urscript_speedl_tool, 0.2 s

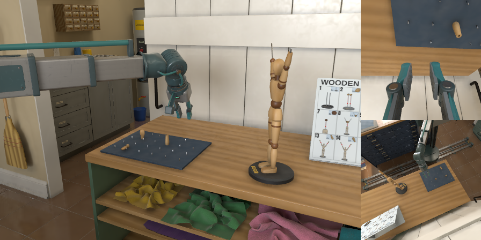R 9 317 1081, 15 84 52, -95 -3 31, 25. Base. Camera 474, 0 30 95, 100 2 0

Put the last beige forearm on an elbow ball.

speedl(in_tool([-0.029, 0.166, 0.155, 0.04, 0.09, -0.06]), a=5)
rq_move(190)
set_base([0.000, 0.000, 0.00])
